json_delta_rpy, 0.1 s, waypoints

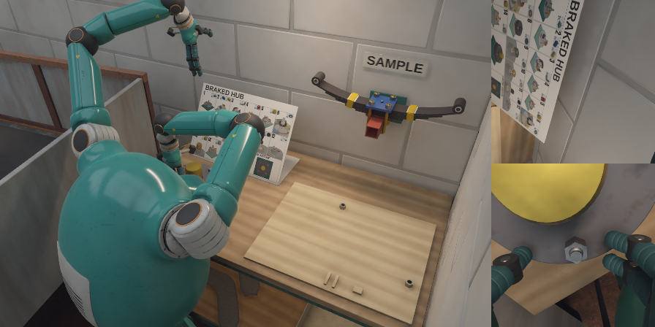R 224 191 117, 0 -1 -100, -30 -95 0, 65, tips 0 -47 146, 12 36 147, -12 35 146. L 517 356 438, 48 10 -87, 76 44 47, 126, tips 0 86 138, 12 -85 140, -12 -86 139. Base. Camera -316 -777 1010, 53 60 -61, 73 -68 -4

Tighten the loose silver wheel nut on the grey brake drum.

{"right": {"position": {"x": 0.4, "y": -0.1, "z": -0.4}, "rotation": {"roll": 0.1, "pitch": -0.1, "yaw": 1.1}, "grip": 0.37, "thumb": {"thumb_x": 0.0, "thumb_y": 9.0, "thumb_z": 0.0}, "index": {"index_x": 0.0, "index_y": -12.0, "index_z": 0.0}, "middle": {"middle_x": 0.0, "middle_y": -12.0, "middle_z": 0.0}}, "left": {"position": {"x": 0.2, "y": 0.4, "z": -0.4}, "rotation": {"roll": 0.0, "pitch": 0.5, "yaw": -0.4}, "thumb": {"thumb_x": 0.0, "thumb_y": 0.4, "thumb_z": 0.2}, "index": {"index_x": 0.0, "index_y": 1.5, "index_z": 0.7}, "middle": {"middle_x": 0.0, "middle_y": -0.1, "middle_z": 0.1}}, "base": {"forward": 0.2, "left": -0.3, "turn_left": 0.0}}
